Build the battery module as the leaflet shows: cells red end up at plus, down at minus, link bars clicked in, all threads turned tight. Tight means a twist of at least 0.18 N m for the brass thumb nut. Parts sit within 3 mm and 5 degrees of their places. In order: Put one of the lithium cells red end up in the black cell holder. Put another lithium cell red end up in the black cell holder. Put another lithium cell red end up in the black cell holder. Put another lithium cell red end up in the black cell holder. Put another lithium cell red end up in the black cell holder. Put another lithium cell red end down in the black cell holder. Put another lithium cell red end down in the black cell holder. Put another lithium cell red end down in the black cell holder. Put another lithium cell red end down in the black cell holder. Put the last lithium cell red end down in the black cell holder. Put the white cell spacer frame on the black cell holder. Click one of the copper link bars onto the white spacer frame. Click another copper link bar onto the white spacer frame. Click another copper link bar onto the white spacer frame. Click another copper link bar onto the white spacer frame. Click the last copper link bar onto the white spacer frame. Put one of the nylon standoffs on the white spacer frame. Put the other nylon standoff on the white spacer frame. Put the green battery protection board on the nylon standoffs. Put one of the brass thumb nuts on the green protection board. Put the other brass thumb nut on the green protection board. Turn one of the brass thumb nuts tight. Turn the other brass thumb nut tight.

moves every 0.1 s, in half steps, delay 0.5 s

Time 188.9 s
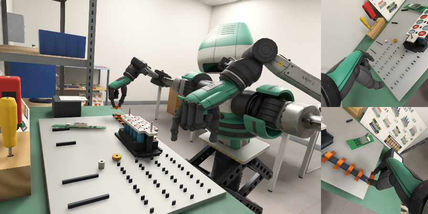C514 R460557481501600500416501445003t515533624i516559626m506544567r491540559l479540553e500533572 L527543360501600499598499520053t516499625i515407625m506457574r490459566l478461559e627527354

R558466393
R560466392r500502499
R559466390e490454379
R557468391e504452384
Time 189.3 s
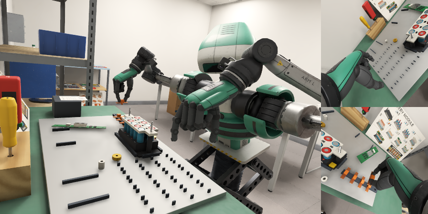C514 R470548461501600501416501445004t515533624i516559626m506545563r490541557l479541552e486524553 L527543360501600499598499520053t516499624i515407625m506457574r490459566l478461559e627528354

R558468393 Le503496503
R558474395
R557486399
R543516423
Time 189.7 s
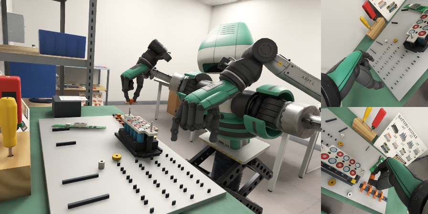C514 R483540437501600501416501446004t515533624i516559626m506545563r490542556l478542551e481514526 L526543360501600499598499520053t516499625i515407625m506457574r490459566l478461559e627528354

R522552457
R507568486
R500560500
R500540502
